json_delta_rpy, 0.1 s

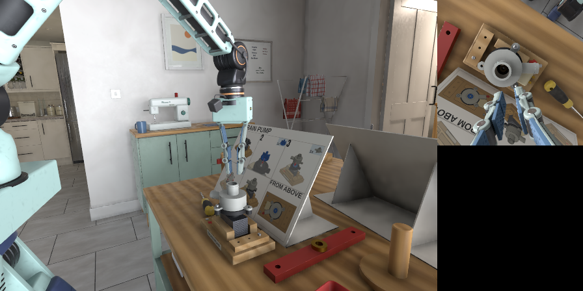R 544 105 189, 0 -1 -100, -86 52 0, 18. Base. Camera 362 -501 374, 22 95 -20, 97 -23 -4

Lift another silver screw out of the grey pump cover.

{"arm": {"position": {"x": -1.1, "y": 2.3, "z": -13.5}, "rotation": {"roll": -0.1, "pitch": -0.1, "yaw": 2.6}}}
